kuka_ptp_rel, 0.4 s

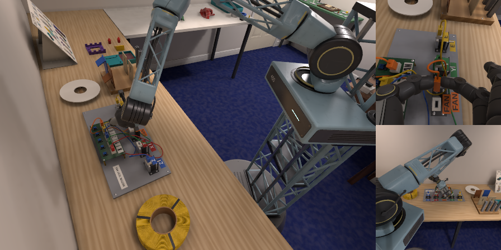R joints 23 70 41 105 73 -74 55, 746 -80 90, 26 -62 -74, -89 -45 7, 8, tips 0 -19 158, 30 99 174, 0 13 160, -30 98 174. Torso joints 665. Base. Camera 601 589 762, -14 -68 -72, -99 7 12

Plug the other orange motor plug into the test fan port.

PTP_REL {A1 0.03, A2 0.05, A3 -0.07, A4 -0.08, A5 -0.05, A6 0.06, A7 -0.05}
GRIP(0.0)
